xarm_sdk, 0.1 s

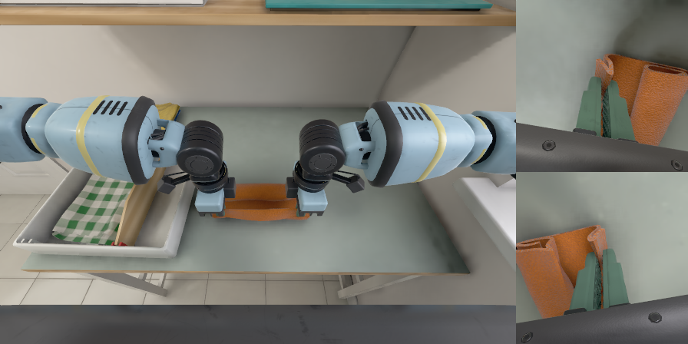R 422 -106 836, -4 -1 -100, -100 -1 4, 4. L 423 93 837, -2 0 -100, 100 0 -2, 4. Base. Head 0 52. Camera 199 0 1275, 61 0 -79, 0 -100 0
right.set_servo_cartesian([422.2, -105.5, 836.3, 177.9, -0.5, -89.5])
right.set_gripper_position(35)
left.set_servo_cartesian([422.9, 92.8, 836.7, -179.0, -0.1, 89.9])
left.set_gripper_position(34)
base.move(0.0, 0.0, 0.0)
head.move(0.0, 52.1)

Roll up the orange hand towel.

right.set_servo_cartesian([453.7, -105.7, 853.6, 174.6, -0.5, -89.5])
right.set_gripper_position(0)
left.set_servo_cartesian([453.0, 92.9, 853.7, -175.7, 0.0, 89.9])
left.set_gripper_position(0)
base.move(0.1, 0.0, 0.0)
